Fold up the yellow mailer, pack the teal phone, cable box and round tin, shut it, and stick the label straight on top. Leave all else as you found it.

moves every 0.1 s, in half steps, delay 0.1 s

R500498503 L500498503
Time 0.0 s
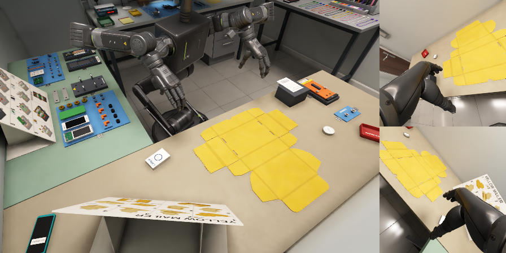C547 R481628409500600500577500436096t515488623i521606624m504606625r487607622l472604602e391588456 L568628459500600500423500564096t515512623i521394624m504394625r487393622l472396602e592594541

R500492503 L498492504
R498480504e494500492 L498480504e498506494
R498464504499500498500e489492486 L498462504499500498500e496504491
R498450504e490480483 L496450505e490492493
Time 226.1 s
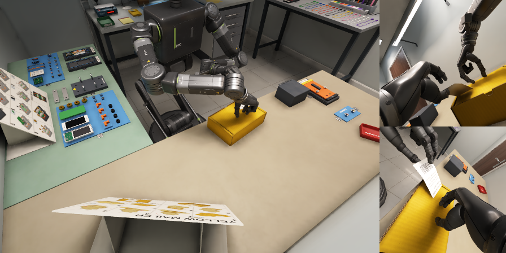C547 R556659421499600499581502558033t515523624i524570625m507573626r490540566l479539560e464615421 L556646458560547435468588535023t515473624i524435625m506436626r490460566l479461559e571666551

R498518501 L530488527
R498504501m500499500
R487490510
R477476522
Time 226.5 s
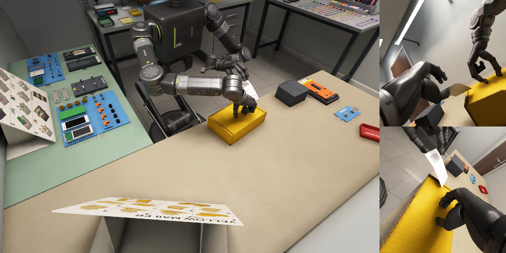C547 R555661422499600499581501558032t515523624i524570625m506570625r490540566l479539560e463616421 L562644463560547435468588534023t515473624i524435625m506436626r490460566l479461559e577663559

R468478534e463486488 L498498501
R465494539 Lt500500501
R475514526
R492522509 Lt499500500
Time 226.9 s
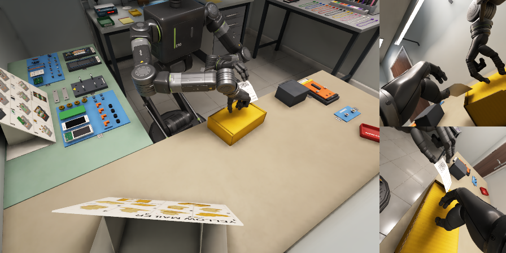C547 R548659429499600499581502558032t515523624i524570625m506570625r490540566l479539560e455615419 L561644463560547435468588534024t515474625i524435625m506436626r490460566l479461559e577663559

R500518503
hold
hold
Rm500502501
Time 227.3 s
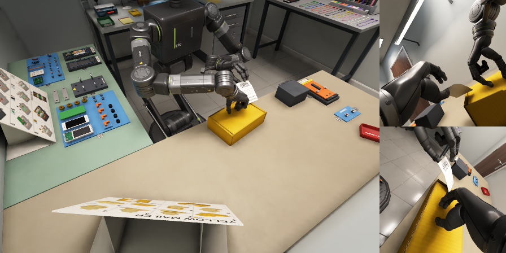C547 R549661429499600499581501558031t515523624i524569625m506569625r490540566l479539560e455616419 L562644463560547436468588534023t515473624i524435625m506436626r490460566l479461559e577663559

hold
hold
hold
Rm500503501
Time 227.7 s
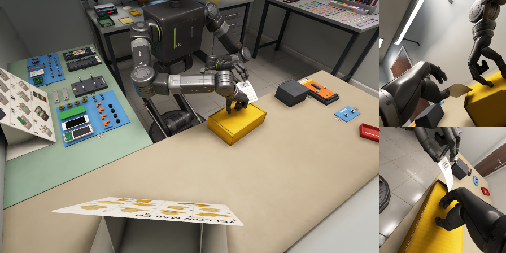C547 R549661429499600499581501558031t515523624i524569625m506569625r490540566l479539560e455616419 L562644463560547436468588534023t515473624i524435625m506436626r490460566l479461559e577663559

Lt501500500
Ri500502501
Rm500503502
hold
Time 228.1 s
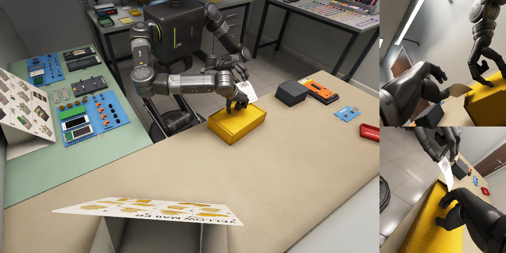C547 R549661429499600499581501558031t515523624i524569625m506569625r490540566l479539560e455616419 L562644463560547436468588534023t515473624i524435625m506436626r490460566l479461559e577663559

Rm500503502
hold
Rm500504501
Ri501502500 Lt500499500
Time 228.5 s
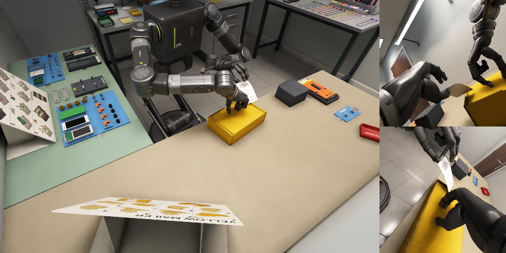C547 R549661429499600499581501558031t515523624i523570626m506569625r490540566l479539560e455616419 L562644463560547436468588534023t515473624i524435625m506436626r490460566l479461559e577663559

R499498498 L499494496500498500500
R497478490 L499484476500488500500
R493458470500502500500i500500499 L495476454500480500500t499500500
R485454436502506496500m500499500 L485476434500480500500e455500404
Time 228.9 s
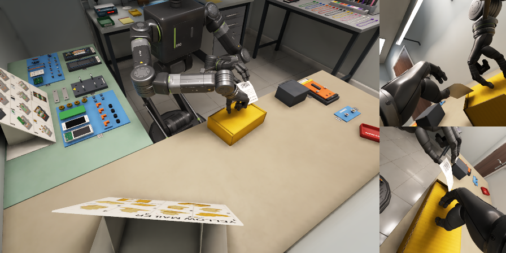C547 R548657427499600499581501558034t515523624i524571626m506573626r490540566l479539560e454614419 L562642458565547440465588532023t515473624i524435625m506436626r490460566l479461559e573664551

R478464411504508495500i499499500m500497499 L475484426500484500500e453494408
R475468401504510495500 L469494429e454494422
R478470404504510495500 L465502431t500501500e456494435
R483474420502508496500 L468506434e461492445
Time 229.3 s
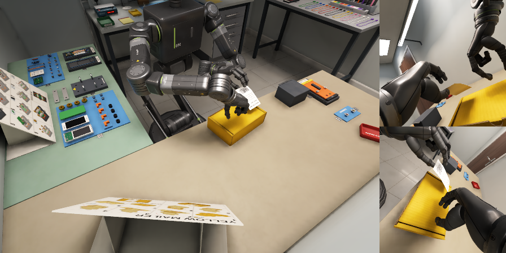C547 R544651409502600502585497553032t515523624i523570626m506570625r490540566l479539560e452613418 L557640445569547446463588530023t515473624i524435625m506436626r490460566l479461559e566664537

R488480444500506497500 L467506437e460490447
R494490472 L469506443e465486451
L476502455e479480458
L488500477e490486477
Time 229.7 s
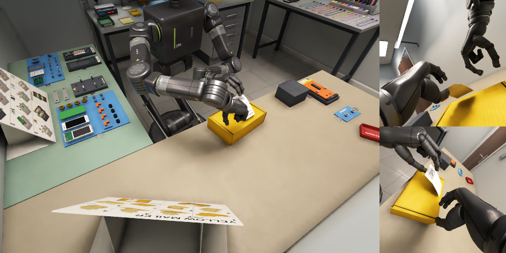C547 R541648399504600503586495550032t515523624i523570626m506570625r490540566l479539560e453611418 L550642431569547445463588529024t515474624i524435625m506436626r490460566l479461559e557661525

Le498494494
hold
hold
R500498503
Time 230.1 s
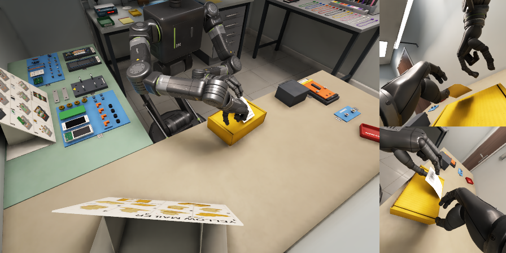C547 R542648399504600503586495550032t515523624i523570626m506570625r490540566l479539560e453611418 L549642429569547445463588530024t515474624i524435625m506436626r490460566l479461559e556660523

L500498503t501500501
hold
R510500513 L498504504
R527504529498496501500 L496518505
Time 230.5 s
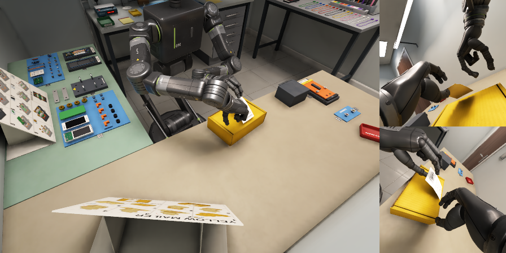C547 R542648399504600503586495550032t515523624i523570626m506570625r490540566l479539560e453611418 L549642429569547445463588530024t515474625i524435625m506436626r490460566l479461559e556660523

R549510551496492505500 L495528506499502498500
R563514567494490509500e559494515 L494530509
R566522571495492506500 L494528509500502500500t500500499
R555530559496496505500 L493528510
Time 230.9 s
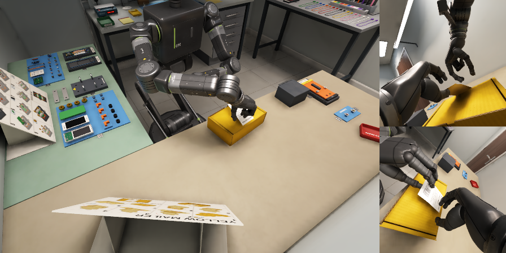C547 R552651410500600500584500555032t515523624i523570626m506570625r490540566l479539560e461611420 L548648430569547444464588530024t515474625i524435625m506436626r490460566l479461559e556662525

R536536541 L493528510
R520532523 L493528510t499501500
R506528508499500498500 L496522508
R501528504 Le502500499
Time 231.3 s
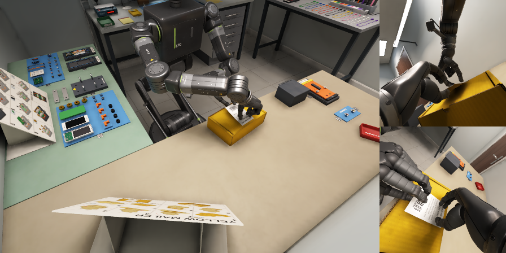C547 R559659416498600499583502556032t515523624i523570626m506570625r490540566l479539560e468614423 L546655432568547444464588530024t515474624i524435625m506436626r490460566l479461559e554665528

R500520503
hold
R495500504 Lt500499500
R490480510i501501500m500502501 Lt500498500
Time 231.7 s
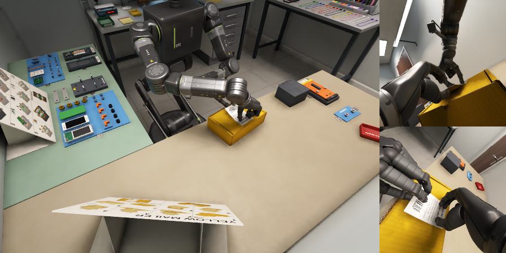C547 R559660417500600499583501556031t515523624i523569625m506569625r490540566l479539560e468615423 L546655432568547444464588530024t515474625i524435625m506436626r490460566l479461559e555665527

R480470523t500501500e476482488 Lt500497500
R469474539e461486485
R467494540e460498487
R481514524m500499500 L498498504
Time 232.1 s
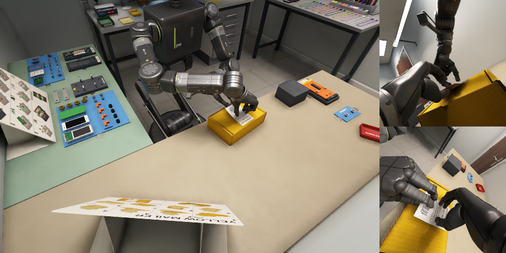C547 R555657422499600499583502556032t515524624i524570625m506571626r490540566l479539560e463613421 L546655432568547444464588530022t515472625i524435625m506436626r490460566l479461559e555664527

R494524509
R500528503
R500520503
hold
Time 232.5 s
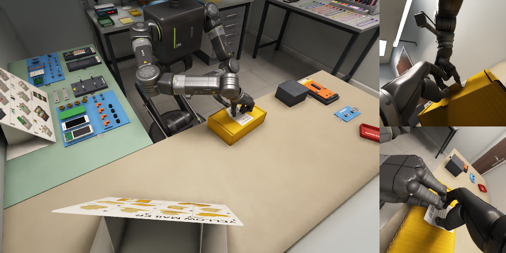C547 R554660424499600499583501556030t515524624i524570625m506568625r490540566l479539560e460615420 L546655432568547444464588530021t515471625i524435625m506436626r490460566l479461559e555664527

Ri499500500m500502501
hold
Rm500503501
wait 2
Rt500499500i500500501 L496496505502500503500
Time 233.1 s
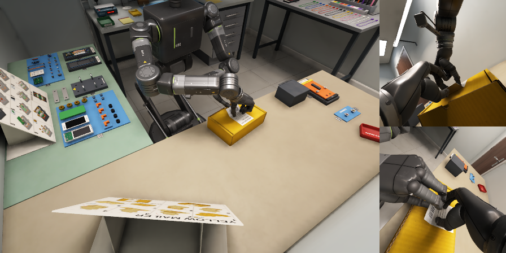C547 R553661424500600499583501556030t515524624i523570625m506569624r490540566l479539560e460615420 L546655432568547444464588530021t515471625i524435625m506436626r490460566l479461559e555664527

Rm501503502 L493496510506500508500
Rm501504502 L492498513508500511500
L492498513508500511500
L492496513507500510500
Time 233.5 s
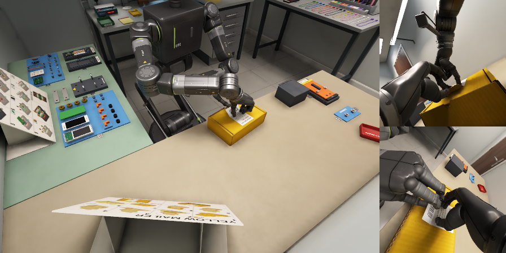C547 R553660424500600499583500556031t515523624i523569626m506569625r490540566l479539560e460616420 L545655434566552446460585533021t515471625i524435625m506436626r490460566l479461559e554665528

L492496513506500508500
Rm500504502 L496498508505500506500
hold
Rt500501500m500505502 L501498502
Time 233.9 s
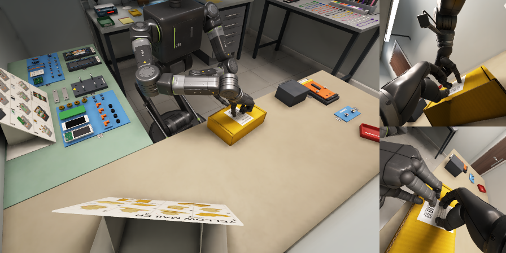C547 R553660424500600499583500556031t515523624i523569626m506569625r490540566l479539560e459616420 L543655436563559449455581538021t515471625i524435625m506436626r490460566l479461559e553666528

Ri501501500
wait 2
R496492505m500505502 L487486522t500505500i500495500m500494500
R492474509i500501500 L475474544t500511500i500489500m500489500
R479470526 L494464565t500514500i500486500m500485500e518504521
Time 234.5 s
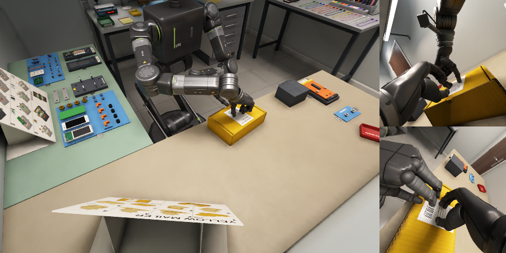C547 R553660424499600499583501556032t515524624i524570626m506573626r490540566l479539560e459615420 L541654438562559449455581538027t515474625i524432625m506432626r490460566l479461559e552667529

R469482541i499500500m500498499 L526460578t500511500e543500537
R472502539t500499500m500496499 L554460585e560496553
R484516525i500499500 L567462582e565494559
R493524510m500498499 L562466569e549498558
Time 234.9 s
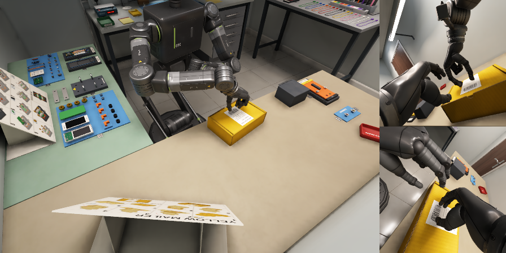C547 R548657430499600499583502556032t515524624i523571626m506572626r490540566l479539560e454614418 L546647452562559448455581538051t515486625i524421625m506420626r490460566l479461559e560667536

R496526505 L548474554e521512554
R497514502 L526484531e503514533
L508494514499498498500
Ri500501500
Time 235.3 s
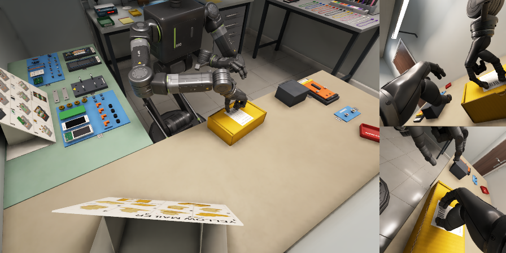C547 R547661431499600499583501556031t515523624i524569625m506569625r490540566l479539560e452616418 L556642463562559449454581538052t515487625i524420625m506419626r490460566l479461559e567668546

Rm500501501
hold
hold
R498478501t500494500i500508500m500508501
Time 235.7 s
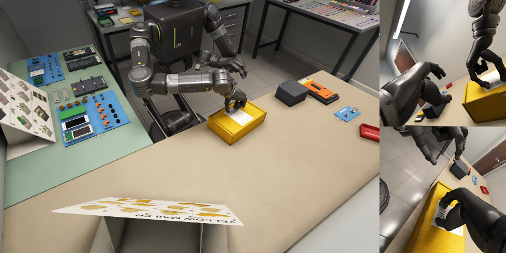C547 R547661431500600499583501556031t515523624i523570625m506569625r490540566l479539560e452616418 L556642463563559449455581537052t515487625i524420625m506419626r490460566l479461559e566668546

R497448500t500490500i500514500m500514501
R486414495i500510500m500511500e494454495
R468404487i500504500m500504499
R439424469i500499500
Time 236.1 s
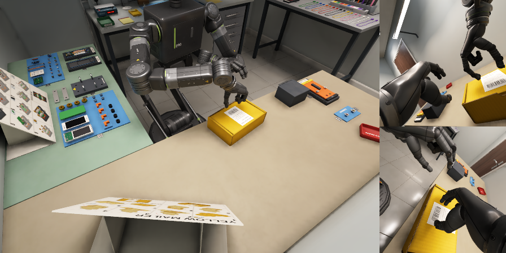C547 R544646430499600499583502556053t515514624i524581625m506582625r490540566l479539560e450609417 L556641463563559449455581537052t515487625i524420625m506419626r490460566l479461559e566668546

R413456455
R399472446m500499500 L500498500
R400474448e413490501
R413476455
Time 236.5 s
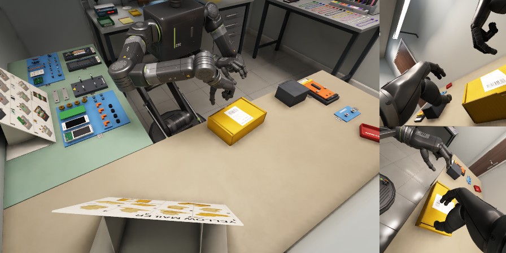C547 R524639419499600499583501556052t515513624i524580625m506580625r490540566l479539560e433607417 L556641463563559449455581537052t515487625i524420625m506419626r490460566l479461559e566668546

R434482469
R465490484
R489496496
hold
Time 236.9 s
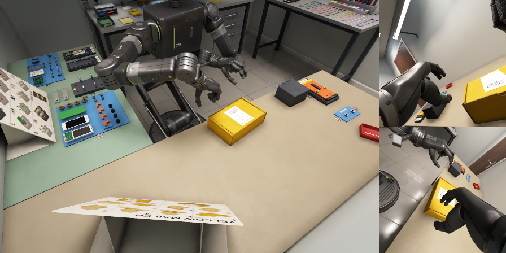C547 R515637414499600499583501556052t515513624i524580625m506580625r490540566l479539560e426606417 L556641463563559449455581537052t515487625i524420625m506419626r490460566l479461559e566668546

hold
hold
hold
hold
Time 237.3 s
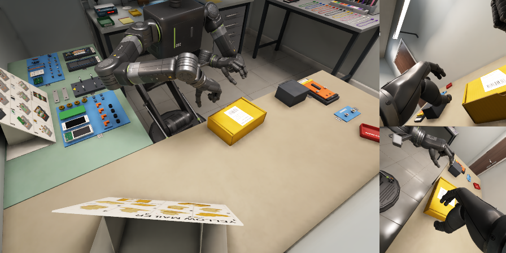C547 R515637414499600499583502556052t515513624i524580625m506580625r490540566l479539560e426606417 L556641463563559449455581537052t515487625i524420625m506419626r490460566l479461559e566668546

hold
hold
hold
L500498503
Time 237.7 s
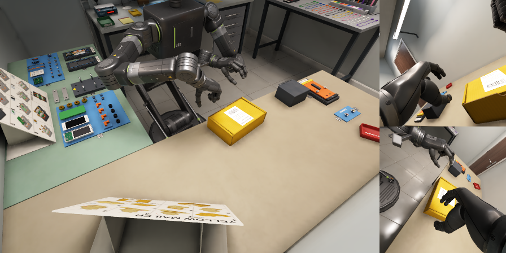C547 R515637414499600499583502556052t515513624i524580625m506580625r490540566l479539560e426606417 L556641463563559449455581537052t515487625i524420625m506419626r490460566l479461559e566668546

done
